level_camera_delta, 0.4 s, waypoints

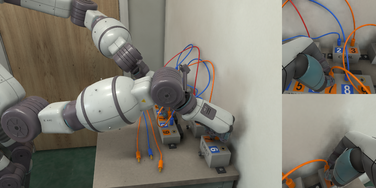R 224 460 579, 25 89 39, 83 1 -56, 0, tips 19 47 152, 27 71 156, 8 56 79. L 93 479 743, 15 89 -43, -90 -6 -44, 0, tips 21 -45 153, 24 -70 156, 9 -56 78. Camera 1372, -1 47 88, 100 2 0

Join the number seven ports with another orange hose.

R501496501500500501500t504524491i502470487m500500500 L501497499501500501500t504471488i506530487m500500500
